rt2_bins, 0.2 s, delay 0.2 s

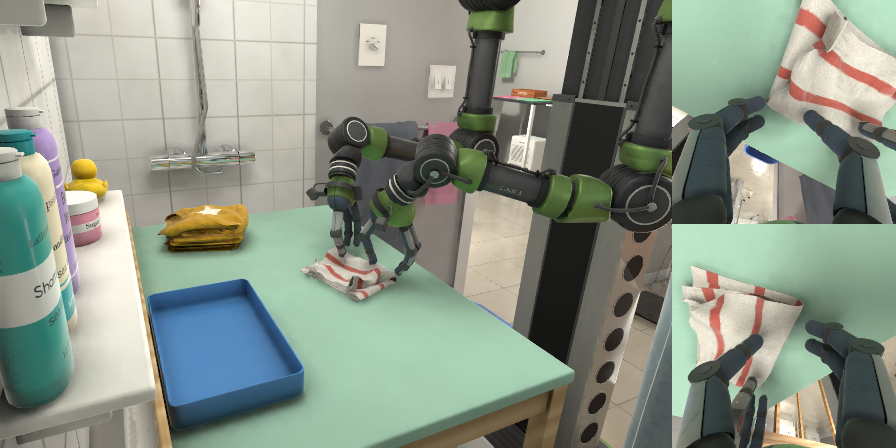R 451 -159 842, -9 11 -99, -72 -70 -1, 46, tips 0 -32 146, 12 31 147, -12 31 147. L 419 -40 846, -3 -8 -100, 62 -78 5, 42, tips 0 31 145, 12 -29 147, -12 -29 146. Base. Camera 890 697 1238, -41 -85 -34, -91 42 3

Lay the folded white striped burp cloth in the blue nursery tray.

0 128 128 123 128 128 130 162 128 128 128 128 128 128 128 128 128 128 128 122 128 128 128 169 128 128 128 128 128 128 128 128 128 128 128 128
